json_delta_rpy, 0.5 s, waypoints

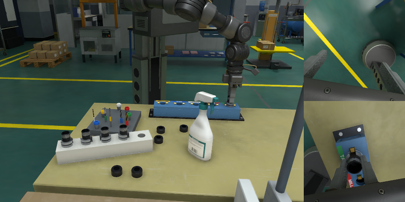R 552 -50 92, 1 0 -100, 74 -67 0, 27. L 375 510 441, 0 0 -100, 0 -100 0, 110. Base. Camera 1114 -932 503, -73 56 -39, 61 79 0

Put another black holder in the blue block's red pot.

{"right": {"position": {"x": -1.0, "y": 0.0, "z": 1.4}, "rotation": {"roll": 0.0, "pitch": 0.2, "yaw": 0.0}, "grip": 0.36}, "left": {"position": {"x": -0.1, "y": -0.5, "z": 0.4}}}
